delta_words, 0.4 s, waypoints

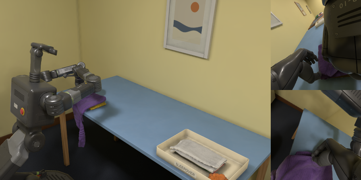R -421 863 1899, 20 96 -20, -32 25 91, 0, tips 14 39 125, 22 49 125, 2 48 126, -13 47 121, -28 49 109. L -319 861 1976, 17 97 -17, -85 23 48, 37, tips 13 -20 123, 22 -72 126, 3 -72 126, -13 -72 122, -28 -74 109. Base. Camera 1721, 1 40 92, 100 -3 0

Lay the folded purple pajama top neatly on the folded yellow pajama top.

R right 1t505534484i496482491m503490495r500501500l500501500 L left 2 down 4 tipaway 0 close 1t501499501i500500500m500500500r500500500l500500500 B500500500
